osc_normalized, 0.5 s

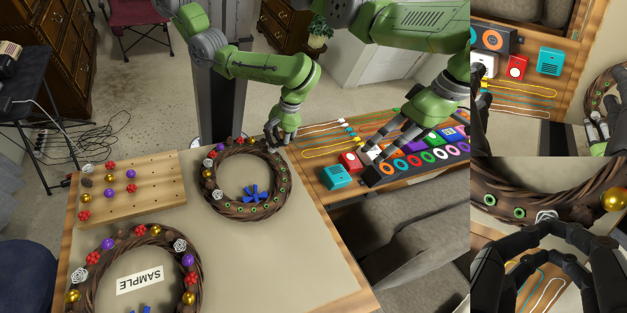R 449 44 91, 1 0 -100, -89 -46 -1, 0, tips 19 -4 146, 18 7 146, -18 5 147, -18 -6 147. L 643 228 257, 0 0 -100, 19 -98 0, 126, tips 18 74 147, 18 -74 147, -18 -74 147, -18 74 147. Base. Camera 833 -258 627, -54 22 -81, 30 95 6

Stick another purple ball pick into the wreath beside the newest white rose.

[-0.018, -0.430, 0.187, -0.009, -0.003, -0.075, 0.81, 0.000, -0.122, 0.029, 0.000, 0.137, 0.042, 0.000, 0.154, 0.043, 0.000, -0.145, 0.039, 0.002, 0.001, -0.001, 0.000, 0.000, 0.000, -1.00, 0.000, 0.000, 0.000, 0.000, 0.000, 0.000, 0.000, 0.000, 0.000, 0.000, 0.000, 0.000, 0.000, 0.000, 0.000]
